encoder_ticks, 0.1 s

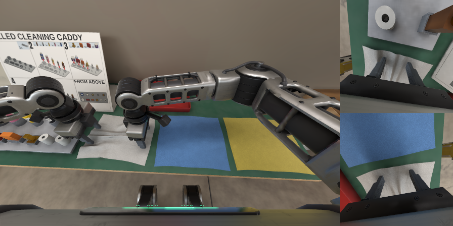R joints 78 -2 -93 96 79 -88 11, 315 94 14, -2 0 -100, -100 5 2, 68. L joints 61 76 -74 129 76 -84 -40, 324 289 18, 2 0 -100, 100 -5 2, 55. Torso joints 345. Base. Head 0 52. Camera 115 0 411, 62 0 -79, 0 -100 0
2933,2031,988,3139,2943,1045,2172,68,2737,2911,1205,3520,2908,1093,1595,55,345,0,0,2048,2048,2639

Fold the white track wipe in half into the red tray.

2933,2030,983,3139,2932,1049,2173,69,2735,2915,1204,3525,2906,1096,1598,50,345,0,0,2048,2047,2639
